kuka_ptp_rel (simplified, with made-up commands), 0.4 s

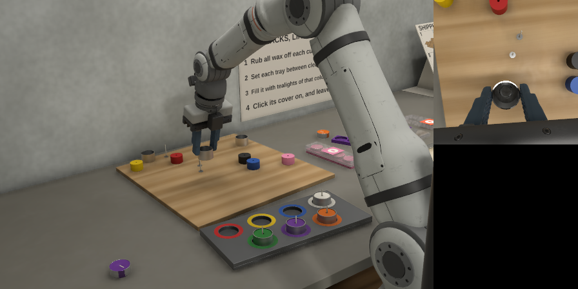R joints 0 27 92 0 45 0, 681 -3 103, 28 0 -96, 0 -100 0, 39. Torso joints 351. Base. Camera -315 558 529, 81 -48 -35, -53 -84 -6

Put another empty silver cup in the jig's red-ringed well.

PTP_REL {A1 -4.41, A2 -10.92, A3 16.68, A4 -1.91, A5 -5.69, A6 5.72}
GRIP(38.6)
